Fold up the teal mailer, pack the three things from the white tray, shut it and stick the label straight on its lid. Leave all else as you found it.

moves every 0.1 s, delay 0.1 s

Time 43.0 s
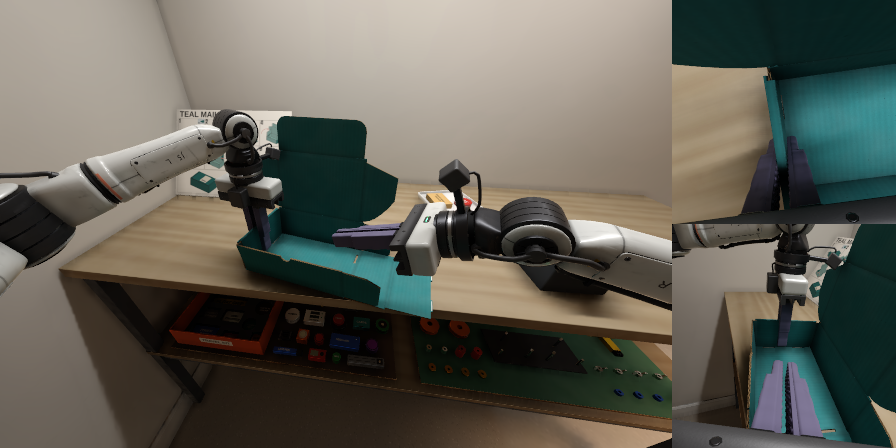C534 R498563331421540547551502586005e616543263 L456589355500600501595500468009e405538301 E510534

R446496513496507492500
R447497514496506493500e439481534
R450499516496505494500e443482525
R454502518497504496500
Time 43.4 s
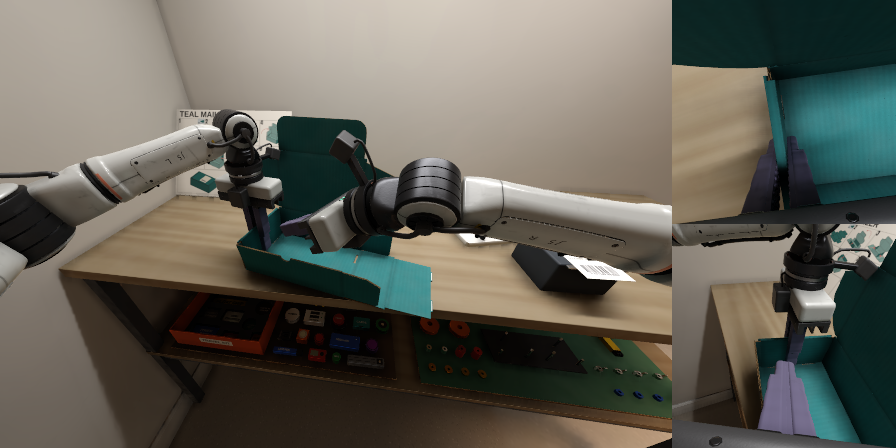C534 R471561337432553550560500580000e586533283 L456589355500600500595500468009e405538301 E510534

R459508519
R464514520
R477518515500500500500
R490519507
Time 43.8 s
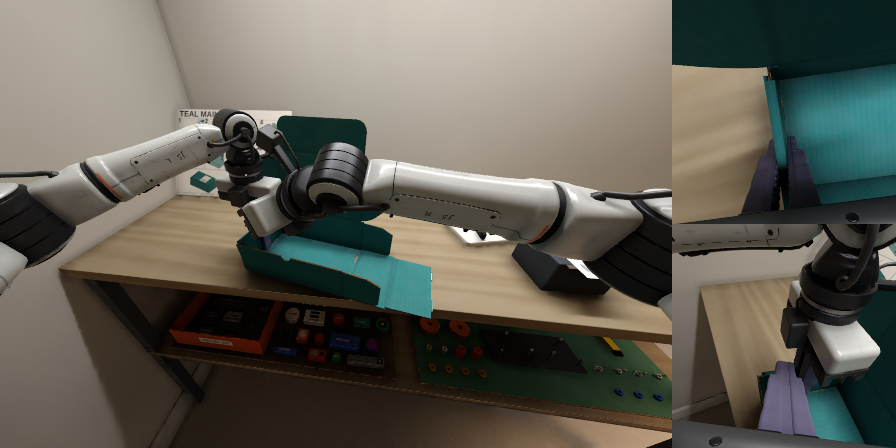C534 R455564343435556551562500579000e571533287 L456588355500600500595500468009e405537301 E510534

R498516503
R500511502
R500510501
R500513501
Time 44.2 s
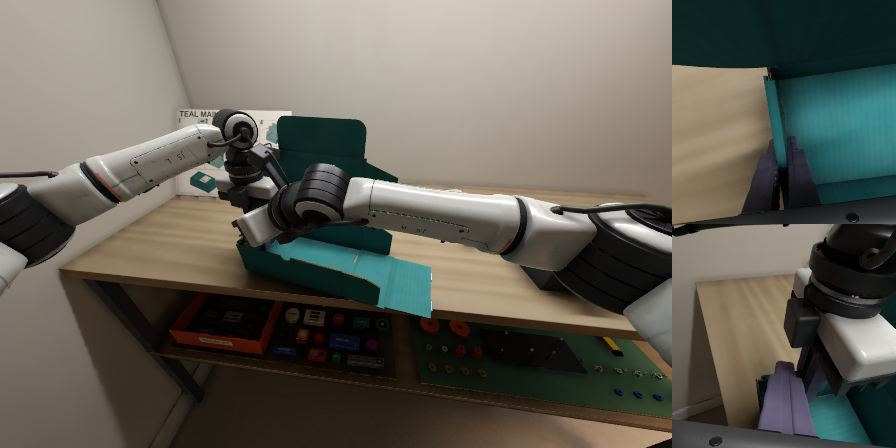C534 R452569345434555551562500579000e568537288 L455589355500600500595500468009e405538301 E510534

R501516501
R501519501
R501520501
hold
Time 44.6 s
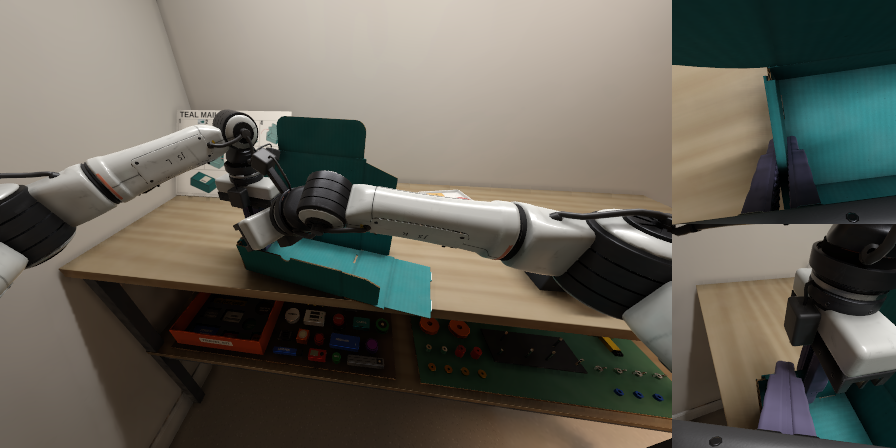C534 R452570345433553552561500579000e568538288 L455589355500600500595500468009e405538301 E510534

R500519501
hold
hold
hold
